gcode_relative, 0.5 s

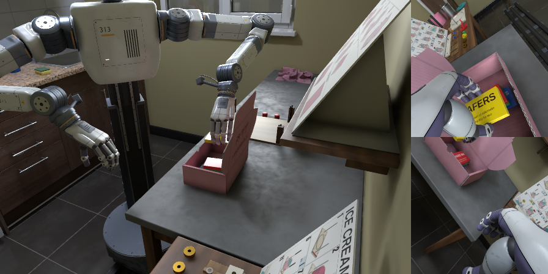R 430 -144 131, 6 -4 -100, 48 88 0, 68, tips 15 5 125, 21 88 125, 4 88 125, -13 89 122, -28 90 109. L 396 253 118, -1 0 -100, -80 60 1, 50, tips 15 -17 124, 21 -80 126, 4 -82 126, -12 -84 122, -27 -76 109. Base. Camera 1233 -109 602, -83 31 -47, 36 93 -2

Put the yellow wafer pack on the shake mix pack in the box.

T1 G91 G1 X0.0 Y0.0 Z0.0 A0.0 B0.0 C0.0 S68.3
T2 G91 G1 X26.5 Y-18.8 Z-56.9 A-0.2 B-0.2 C-2.5 S35.0
